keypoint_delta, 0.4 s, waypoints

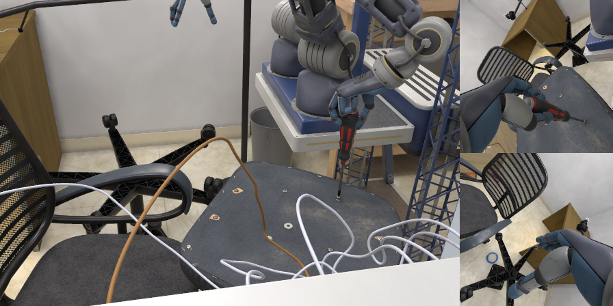R -89 337 1221, 0 100 0, -98 0 -18, 81, tips 13 -10 103, 18 89 104, 3 90 105, -11 90 102. L 241 435 856, -4 100 1, 95 4 -32, 21, tips 13 -21 104, 21 -52 105, 7 -55 105, -8 -36 47. Camera 1289, 0 51 86, 100 -1 0

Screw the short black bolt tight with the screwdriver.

R500500500500500499500500499 L499501496476499497538500520t500478493i499502499m498517492r500500500
